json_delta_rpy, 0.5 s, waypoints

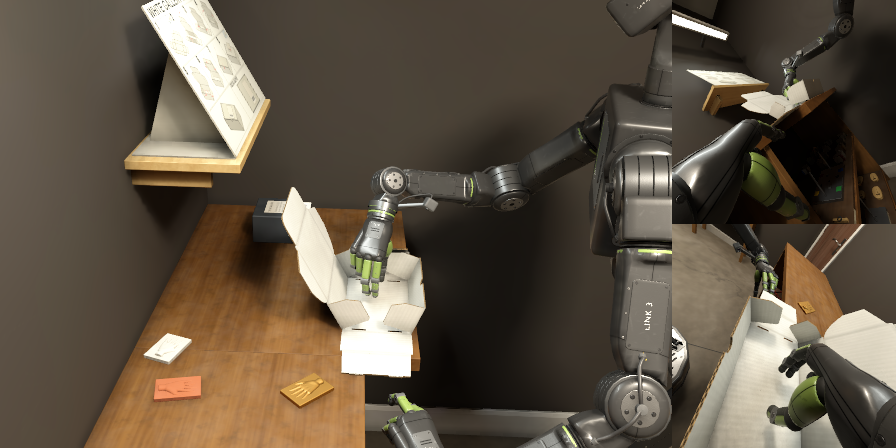R 505 -15 838, 0 -1 -100, 7 100 -1, 50, tips 15 14 124, 24 80 125, 7 79 125, -10 40 66, -22 39 59. L 362 315 733, 45 -60 -66, -39 54 -75, 96, tips 16 12 123, 24 -103 125, 6 -107 125, -10 -40 66, -22 -39 60. Base. Camera 205 1295 1593, 26 -87 -42, -95 -30 3

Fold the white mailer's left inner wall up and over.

{"right": {"position": {"x": 0.2, "y": 1.5, "z": -1.7}, "rotation": {"roll": 0.1, "pitch": -0.6, "yaw": 0.0}, "grip": 0.53, "thumb": {"thumb_x": -0.1, "thumb_y": -0.1, "thumb_z": 0.0}, "index": {"index_x": 0.0, "index_y": 0.7, "index_z": -0.5}, "middle": {"middle_x": 0.1, "middle_y": -0.1, "middle_z": 0.0}, "ring": {"ring_x": 0.0, "ring_y": 0.3, "ring_z": -0.5}, "little": {"little_x": 0.5, "little_y": 0.1, "little_z": -0.5}}, "left": {"position": {"x": 0.4, "y": -0.1, "z": -1.6}, "rotation": {"roll": 0.1, "pitch": 0.0, "yaw": 0.0}, "thumb": {"thumb_x": -0.1, "thumb_y": 0.3, "thumb_z": 0.4}, "index": {"index_x": 0.3, "index_y": -2.9, "index_z": -1.4}, "middle": {"middle_x": 0.1, "middle_y": 0.0, "middle_z": 0.0}, "ring": {"ring_x": -0.1, "ring_y": 0.0, "ring_z": 0.0}, "little": {"little_x": 0.2, "little_y": 0.0, "little_z": -0.1}}, "base": {"forward": 0.2, "left": 0.0, "turn_left": 0.0}}
